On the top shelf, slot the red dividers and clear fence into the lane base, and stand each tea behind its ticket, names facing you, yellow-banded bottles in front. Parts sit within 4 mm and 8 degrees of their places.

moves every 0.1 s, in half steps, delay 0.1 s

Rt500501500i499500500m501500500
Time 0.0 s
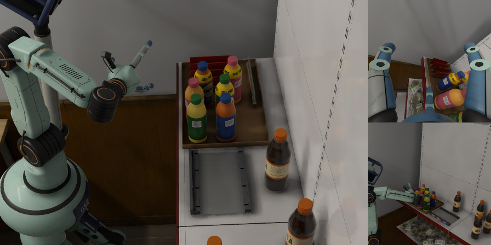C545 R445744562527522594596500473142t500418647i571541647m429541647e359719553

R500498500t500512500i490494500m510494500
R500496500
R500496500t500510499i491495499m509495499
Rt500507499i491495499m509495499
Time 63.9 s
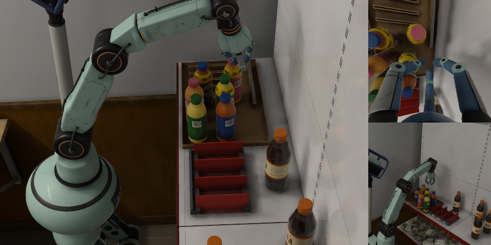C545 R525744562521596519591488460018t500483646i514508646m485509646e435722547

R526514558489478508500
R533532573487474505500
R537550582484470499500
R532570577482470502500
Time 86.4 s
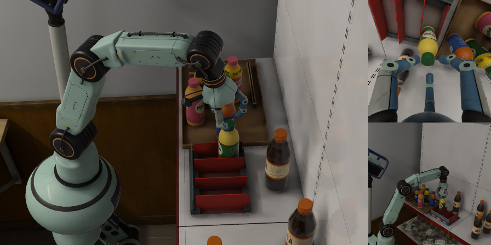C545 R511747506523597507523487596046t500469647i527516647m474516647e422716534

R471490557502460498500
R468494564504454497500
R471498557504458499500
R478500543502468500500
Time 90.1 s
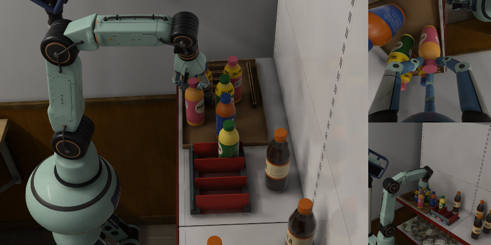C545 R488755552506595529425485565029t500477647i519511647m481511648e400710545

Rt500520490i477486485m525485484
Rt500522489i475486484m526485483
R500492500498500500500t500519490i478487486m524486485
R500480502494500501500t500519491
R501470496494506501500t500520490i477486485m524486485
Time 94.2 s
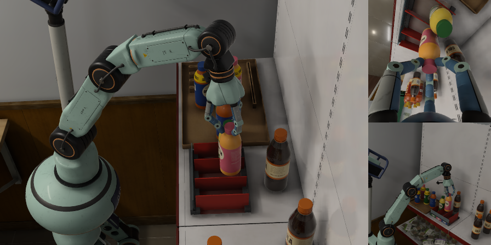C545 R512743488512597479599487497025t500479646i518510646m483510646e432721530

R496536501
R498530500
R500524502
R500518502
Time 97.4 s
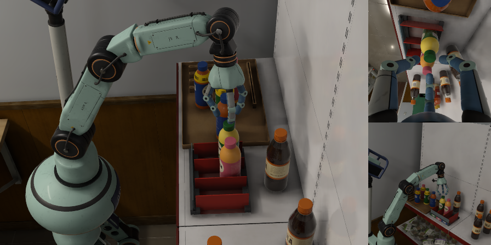C545 R511745509503596474590486459045t500469646i527515647m473515646e432721539

R503502556498532500500
R501500555498530500500
R499500545498524500500
R500502541500520500500
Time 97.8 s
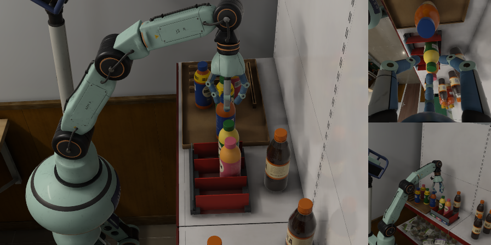C545 R511745520497596472579486441045t500469646i527515647m473515646e435722542

R502506549500524500500
R501508557498530500500
R501510555500528498500
R500512543499522496500
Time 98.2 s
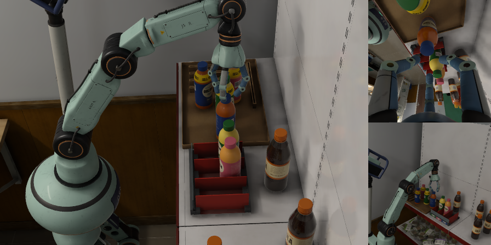C545 R511747531492596473566485427045t500469646i527515647m473515646e438724546

R498506521500512498500
R499502504
hold
hold
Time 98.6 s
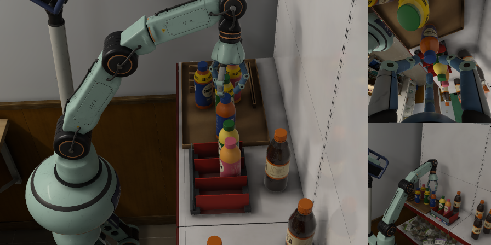C545 R511748534491596473562484423045t500469646i527515647m473515646e438724547

R502508500500500502500
R502518498501500504500
R502526498
R500526498500500502500
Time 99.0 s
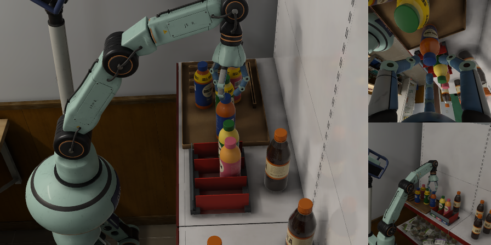C545 R511751533490596473562485423045t500469646i527515647m473515646e438724547

R498522500
R500520500
hold
R500504500
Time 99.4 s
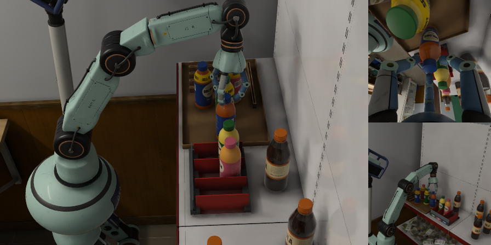C545 R511755533489596473562486423045t500469646i527515647m473515646e436723547

hold
hold
Rt500504500i496498500m504498500
hold
Rt500504500i496498500m504498500
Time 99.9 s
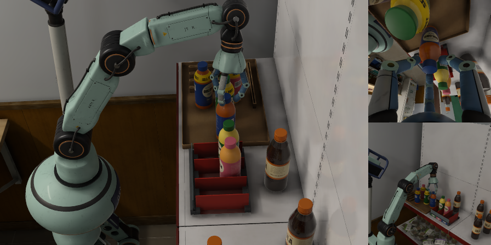C545 R511755533489596473562486423039t500472646i524514647m476514646e436723547

Rt500504500i496497500m504498500
Rt500504500i496497500m504498500
Rt500504500i496498500m504498500
Rt500504500i495498500m504498500
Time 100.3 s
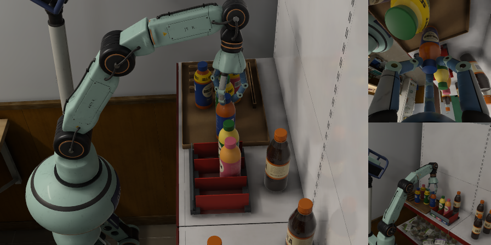C545 R511755533489596473562486423030t500477647i520511647m480512647e436723547

Rt500499500i499500500m500499500
Rt500509496i487492493m512493494
Rt500519490i475486484m524486485
R500498500t500526486i468482477m531482478
R500484500502500500500
R500472498504500497500t500524487i470483479
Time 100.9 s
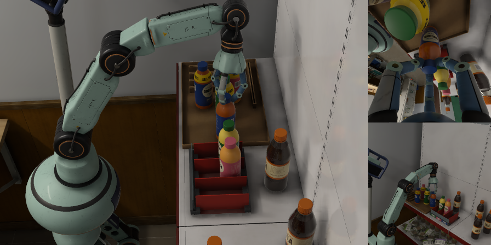C545 R511755533489596474562486423025t500479645i518510646m482510645e437723547

R497462495505498497500t500522489i472484482m527485483
R490454492507492496500t500518492i477486486m522487487
R482454479505478497500t500520490i474485483m525486484
R470456463502462500500t500523488i471483480m528484481
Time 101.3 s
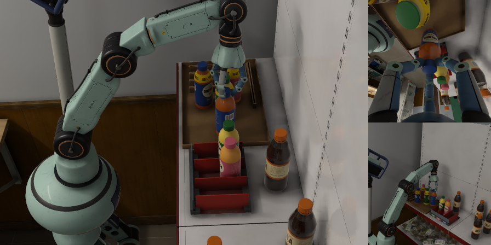C545 R510747532493597478566488426025t500479646i518510646m482510645e436722545

R454454444500446502500t500525487i469483479m529483480
R446450433500436502500
R449458437500438500500t500524487
R459472447498446500500
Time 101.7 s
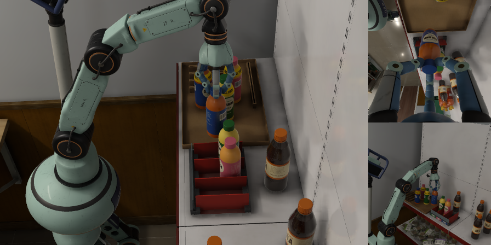C545 R501737519502597477590489458025t500479646i518510646m483510645e422716542

R474486460498460500500
R484494469500470500500
R486498460500466500500
R487498444500454500500
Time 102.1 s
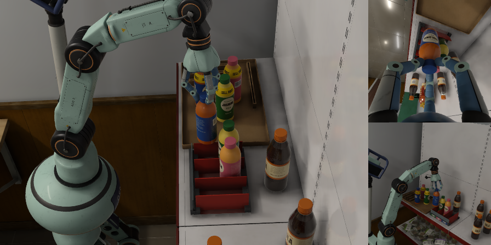C545 R496735511509597478599488487025t500479646i518510646m483510645e415713541

R489496425500442500500
R493498414500434500500
R498498419500438500500
R499498435498450498500
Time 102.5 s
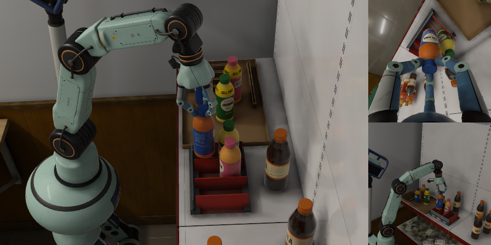C545 R494735494517597485595488530025t500479646i518510646m483510645e415714536

R501498455498464498500
R502498467500470500500
R507498462500468500500
R513498455500464500500
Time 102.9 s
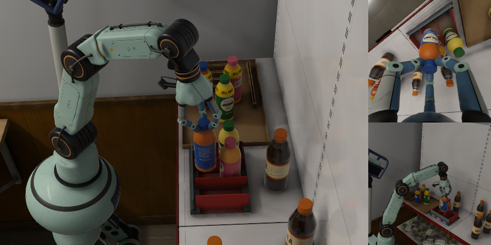C545 R495735485521597490582488556025t500479646i518510646m483510645e418716530

R517500460500466500500
R518500470500472500500
R525498473498470500500
R533498469500466498500
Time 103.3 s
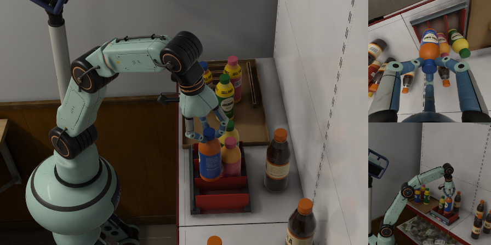C545 R499735477523597495566488574025t500479646i518510646m483510645e427721521

R531500473497468496500
R525502483496476493500
R523504491498482490500
R523508491502486487500i470482478m528482480
